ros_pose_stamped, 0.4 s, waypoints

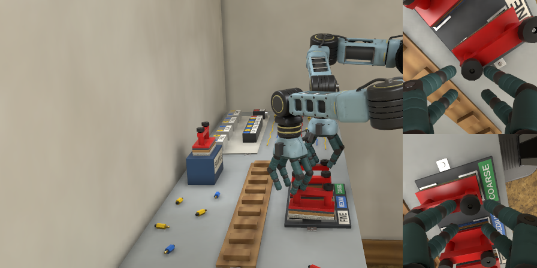R 357 37 102, 0 0 -100, -96 28 -1, 35, tips 18 -25 131, 19 26 131, -19 24 131, -19 -24 131. L 444 254 103, 0 0 -100, -78 62 0, 34, tips 19 25 131, 19 -25 131, -19 -25 131, -19 24 131. Base. Camera 387 1659 596, 19 -95 -24, -98 -18 -6
right_pose: {position: {x: 0.3573, y: 0.0371, z: 0.1024}, orientation: {x: -0.600, y: 0.800, z: -0.002, w: 0.002}}
right_gripper: {position: 0.0346}
right_thumb: {thumb_x: 0.0183, thumb_y: -0.0251, thumb_z: 0.1314}
right_index: {index_x: 0.0186, index_y: 0.0257, index_z: 0.1312}
right_middle: {middle_x: -0.0186, middle_y: 0.0240, middle_z: 0.1309}
right_ring: {ring_x: -0.0186, ring_y: -0.0240, ring_z: 0.1309}
left_pose: {position: {x: 0.4441, y: 0.2539, z: 0.1031}, orientation: {x: 0.434, y: -0.901, z: 0.001, w: 0.001}}
left_gripper: {position: 0.0339}
left_thumb: {thumb_x: 0.0187, thumb_y: 0.0249, thumb_z: 0.1307}
left_index: {index_x: 0.0186, index_y: -0.0253, index_z: 0.1311}
left_middle: {middle_x: -0.0186, middle_y: -0.0248, middle_z: 0.1310}
left_ring: {ring_x: -0.0186, ring_y: 0.0242, ring_z: 0.1313}
base: {forward: 0.0000, left: 0.0000, turn_left: 0.000}

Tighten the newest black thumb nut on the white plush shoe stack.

right_pose: {position: {x: 0.3573, y: 0.0370, z: 0.1069}, orientation: {x: -0.600, y: 0.800, z: -0.002, w: 0.001}}
right_gripper: {position: 0.0340}
right_thumb: {thumb_x: 0.0184, thumb_y: -0.0249, thumb_z: 0.1314}
right_index: {index_x: 0.0186, index_y: 0.0248, index_z: 0.1310}
right_middle: {middle_x: -0.0186, middle_y: 0.0242, middle_z: 0.1310}
right_ring: {ring_x: -0.0186, ring_y: -0.0245, ring_z: 0.1310}
left_pose: {position: {x: 0.4428, y: 0.2549, z: 0.1044}, orientation: {x: 0.481, y: -0.877, z: 0.001, w: 0.002}}
left_gripper: {position: 0.0334}
left_thumb: {thumb_x: 0.0188, thumb_y: 0.0244, thumb_z: 0.1307}
left_index: {index_x: 0.0186, index_y: -0.0254, index_z: 0.1310}
left_middle: {middle_x: -0.0186, middle_y: -0.0245, middle_z: 0.1309}
left_ring: {ring_x: -0.0186, ring_y: 0.0243, ring_z: 0.1312}
base: {forward: 0.0001, left: -0.0002, turn_left: 0.000}
